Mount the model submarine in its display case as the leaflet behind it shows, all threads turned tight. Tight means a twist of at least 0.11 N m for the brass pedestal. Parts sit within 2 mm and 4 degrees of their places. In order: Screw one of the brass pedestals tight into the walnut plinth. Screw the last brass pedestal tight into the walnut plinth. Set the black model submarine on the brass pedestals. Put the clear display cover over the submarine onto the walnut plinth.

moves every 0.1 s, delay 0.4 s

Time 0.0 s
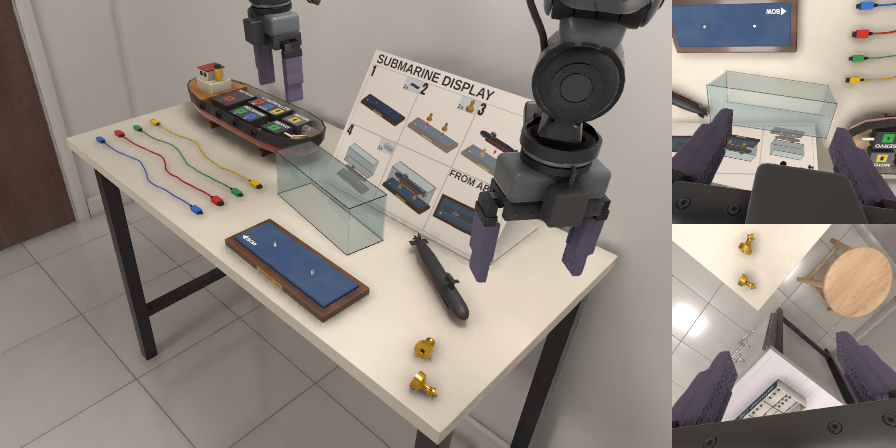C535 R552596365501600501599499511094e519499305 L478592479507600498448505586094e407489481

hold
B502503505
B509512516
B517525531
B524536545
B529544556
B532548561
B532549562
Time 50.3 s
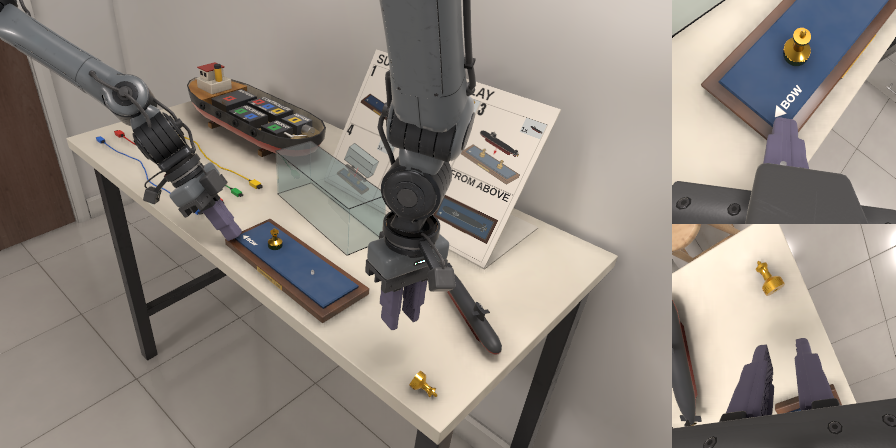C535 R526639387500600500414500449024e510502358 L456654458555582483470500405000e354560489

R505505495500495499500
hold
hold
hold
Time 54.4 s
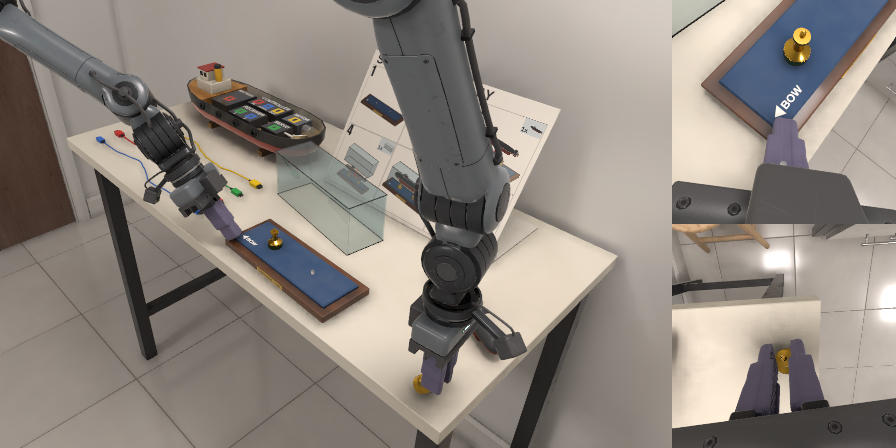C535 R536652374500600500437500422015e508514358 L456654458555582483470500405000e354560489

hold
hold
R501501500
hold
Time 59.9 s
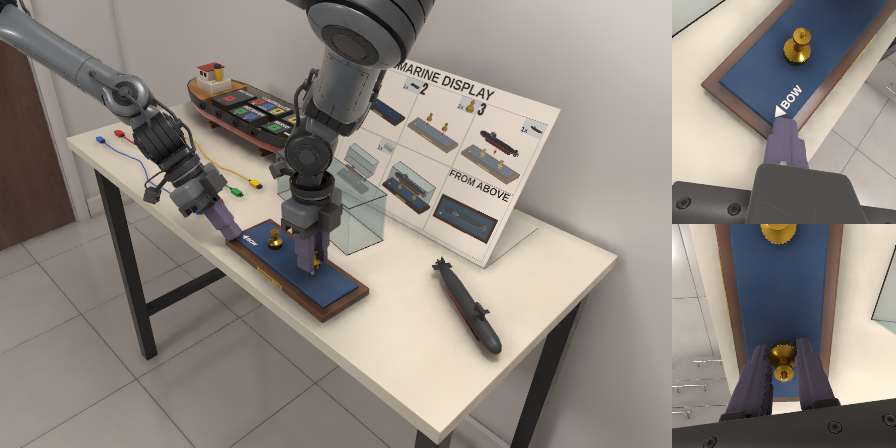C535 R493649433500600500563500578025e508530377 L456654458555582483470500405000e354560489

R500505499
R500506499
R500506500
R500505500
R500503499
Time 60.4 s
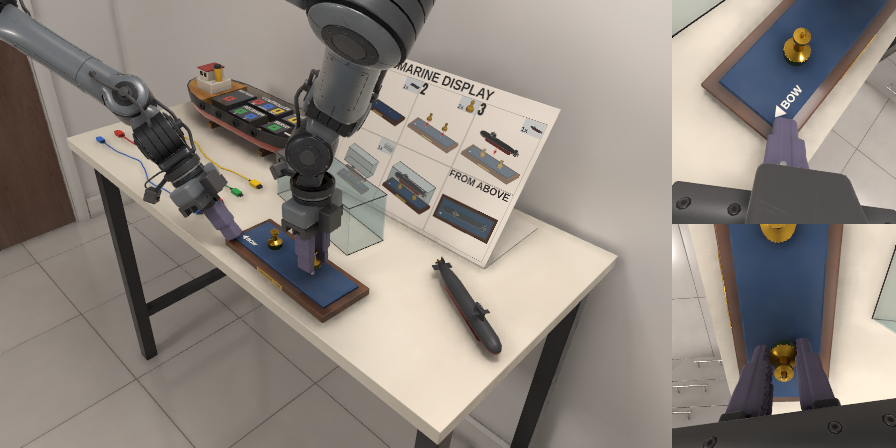C535 R493649432500600500563500578025e508531377 L456654458555582483470500405000e354560489

hold
hold
hold
hold
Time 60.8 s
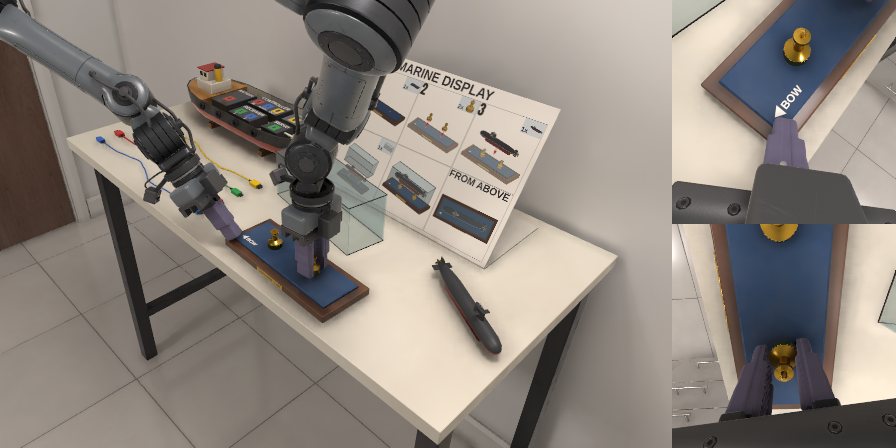C535 R493652432500600500563500578025e507532378 L456654458555582483470500405000e354560489

R500501499
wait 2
R500501499500516500500
R500501499500534500500
R500501499500546500500
R500501499500552500500
R500501499500555500500
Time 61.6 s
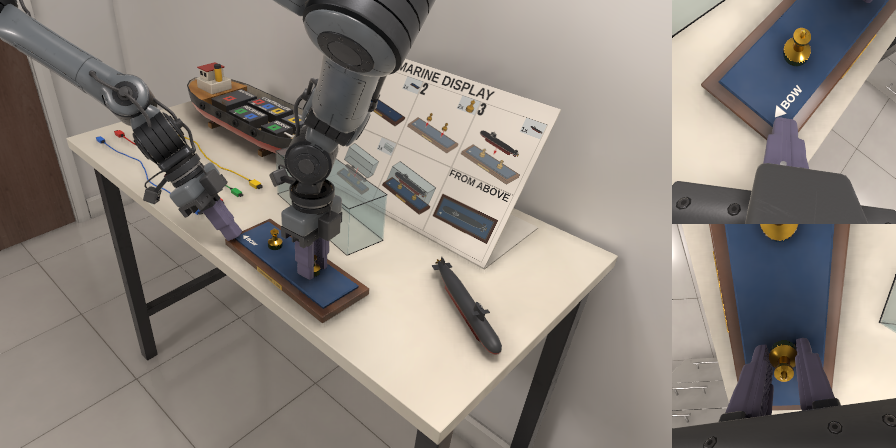C535 R493652432500600500565500576025e507532378 L456654458555582483470500405000e354560489

R500501499500555500500
R500501499500555500500
R500501499500555500500
R500501499500555500500
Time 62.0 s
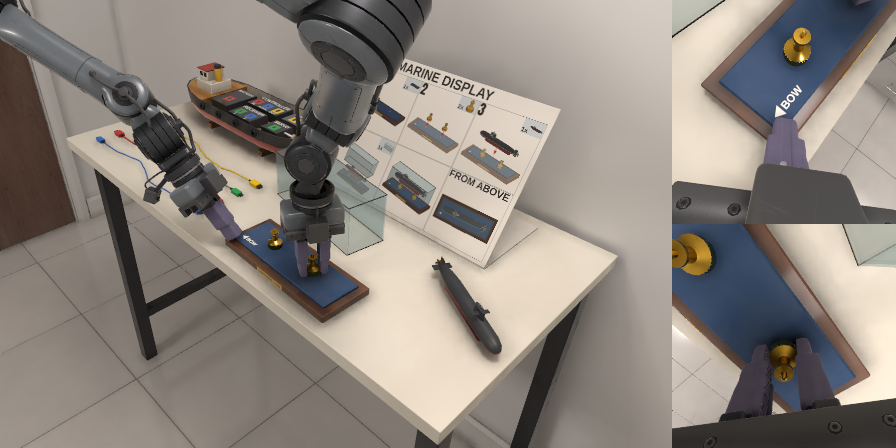C535 R493652432500600500599500515025e506534376 L456654458555582483470500405000e354560489

R500501499500554500500
R500501499500554500500
R500501499500555500500
R500501499500555500500
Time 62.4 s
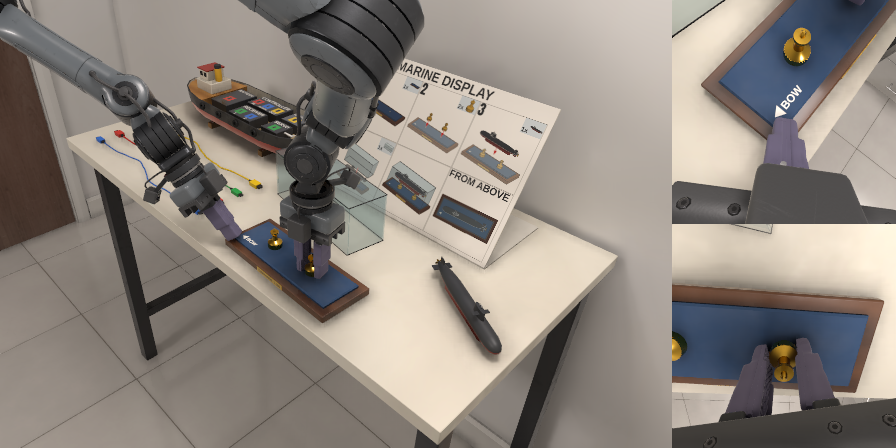C535 R493652432500600500578500437025e505536374 L456654458555582483470500405000e354560489

R500501499500554500500
R500501499500555500500
R500501499500555500500
R500501499500554500500
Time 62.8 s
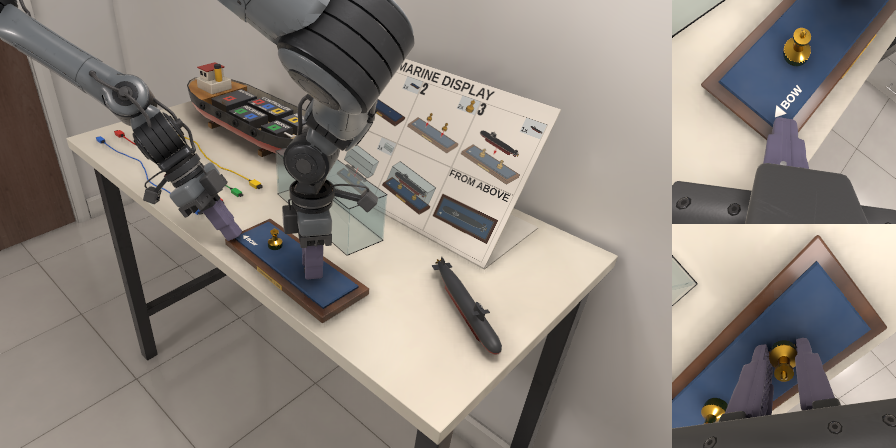C535 R493653432500600500506500400025e502539372 L456654458555582483470500405000e354560489

R500501499500554500500
R500501499500555500500
R500501499500555500500
R500501500500555500500
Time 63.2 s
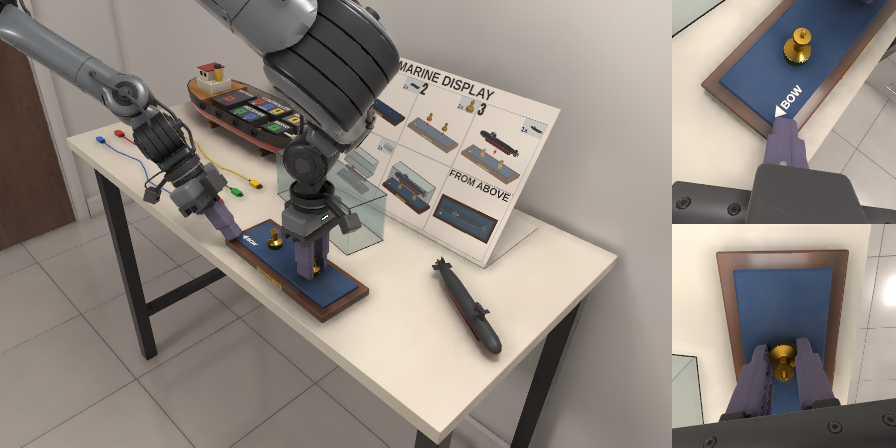C535 R493653432500600500431500428025e499542369 L456654458555582483470500405000e354560489

R500501500500554500500
R500501500500554500500
R500501500500554500500e487511496
R500501500500548500500
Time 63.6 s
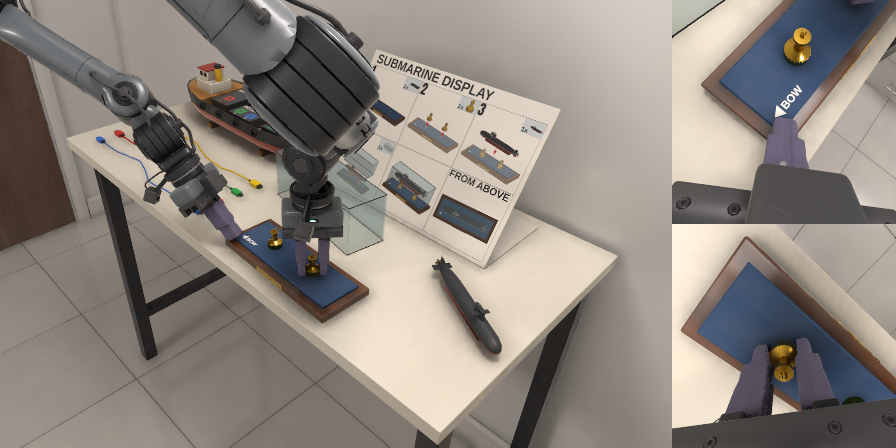C535 R493653432500600500400500503025e495546366 L456654458555582483470500405000e354560489

R500501499500539500510
R500501499500523500509
R500501499500508500500
hold
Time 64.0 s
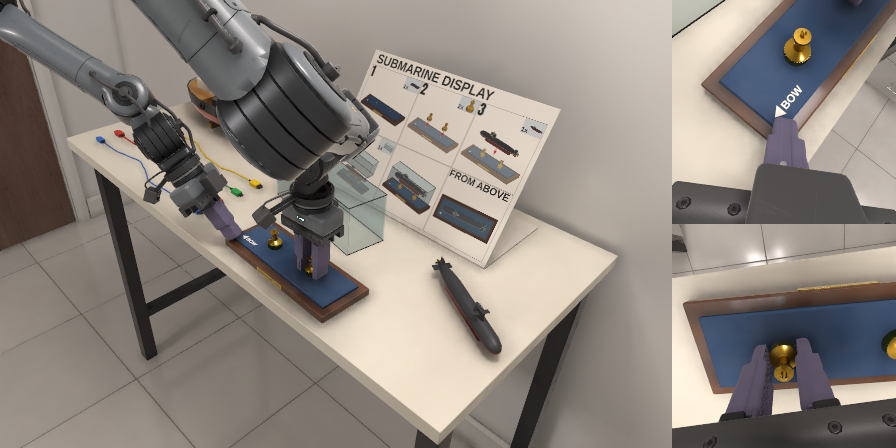C535 R493653432500600500433500574025e489551364 L456654458555582483470500405000e354560489

hold
hold
hold
R501500500
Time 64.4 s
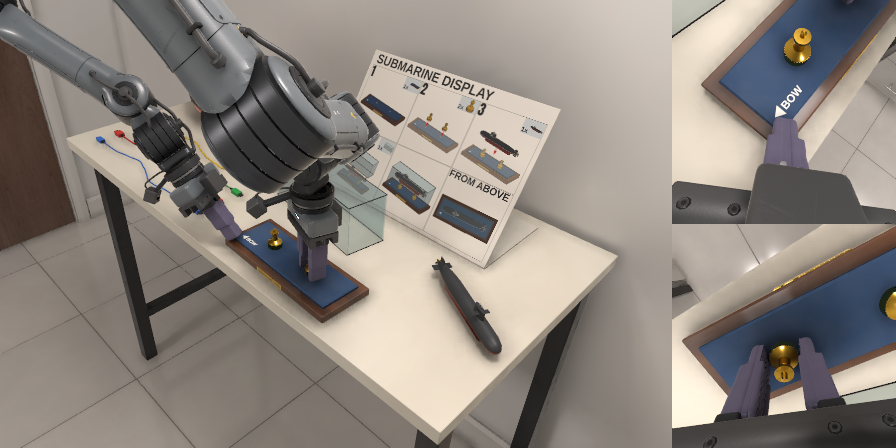C535 R493653432500600500457500590035e486554363 L456654458555582483470500405000e354560489

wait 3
R500500500500484500500
R500500500500466500500
R502499500500454500500
R501499499500448500500
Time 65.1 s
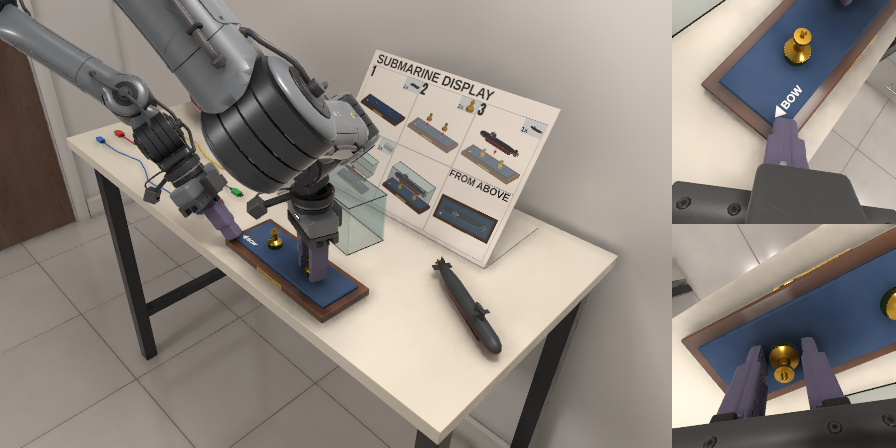C535 R493653432500600500457500590034e486554363 L456654458555582483470500405000e354560489

R501499499500446500500
R500500499500446500500
R500500500500446500500
R500500500500445500500
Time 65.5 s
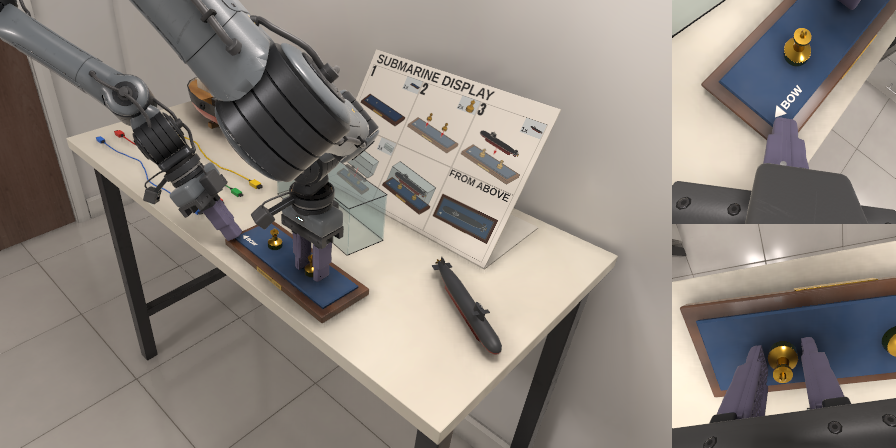C535 R493653432500600500422500563034e490551364 L456654458555582483470500405000e354560489

R500500500500445500500
R501500499500446500500
R500499499500445500500
R501499500500445500500
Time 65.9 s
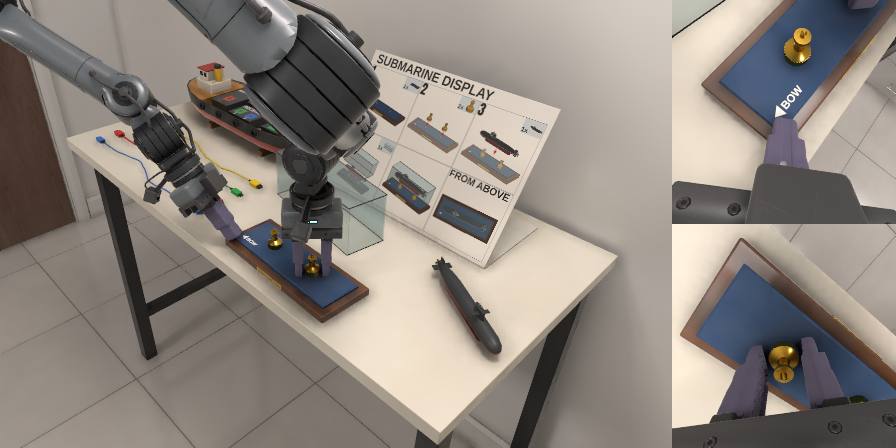C535 R493653432500600500401500486034e496546367 L456654458555582483470500405000e354560489

R500500500500446500500
R501500499500446500500
R501500499500445500500
R500500499500445500500
